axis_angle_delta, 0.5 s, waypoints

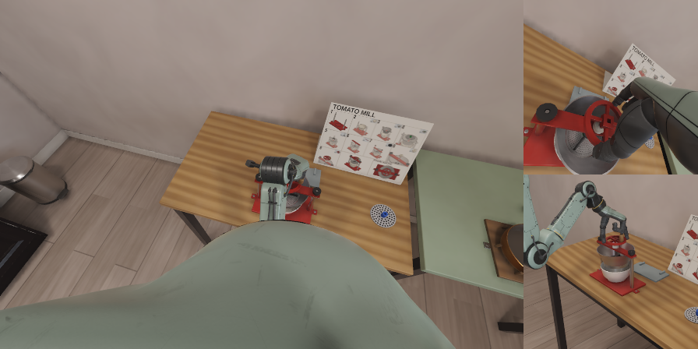R 522 8 225, -2 -4 -100, 92 -38 0, 61, tips 20 4 149, 20 115 151, 8 54 76, -14 51 67. Camera 97 15 941, 51 11 -85, 22 -98 0

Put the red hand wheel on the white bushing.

position: -0.1 0.0 -0.7; gripper: 4.6; thumb: 0.0 1.1 0.0; index: 0.0 -1.1 0.2; middle: 0.0 0.0 0.0; ring: 0.0 0.0 0.1
